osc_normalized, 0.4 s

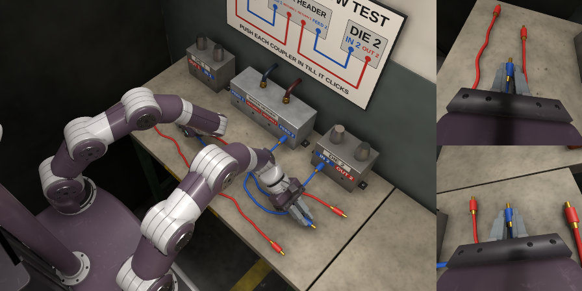R 518 -329 28, 6 -78 -62, -100 -5 -3, 16. L 491 208 28, -5 79 -61, 100 7 0, 17. Base. Camera 41 -517 1117, 36 43 -83, 72 -69 -4

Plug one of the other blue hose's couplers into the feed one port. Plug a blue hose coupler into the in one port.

[-0.448, 0.053, 0.228, 0.002, 0.016, 0.092, 1.00, -0.093, -0.004, 0.230, -0.015, -0.007, -0.206, 1.00, 0.000, 0.000, 0.000]
